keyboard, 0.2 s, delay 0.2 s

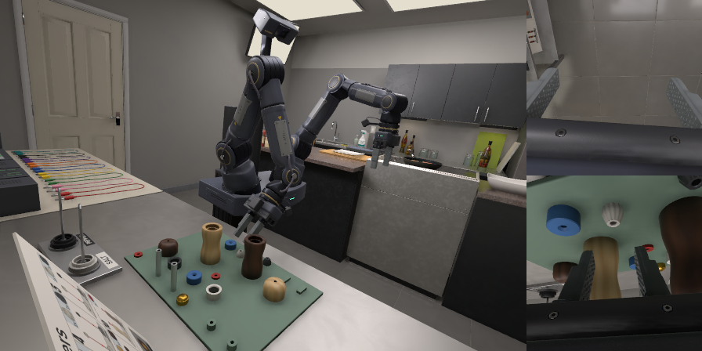R -19 360 680, -51 76 -40, 61 0 -79, 40. L 463 152 964, 0 100 0, 71 0 71, 110. Base. Camera 1291, 3 25 97, 99 -11 0

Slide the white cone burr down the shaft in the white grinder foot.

-
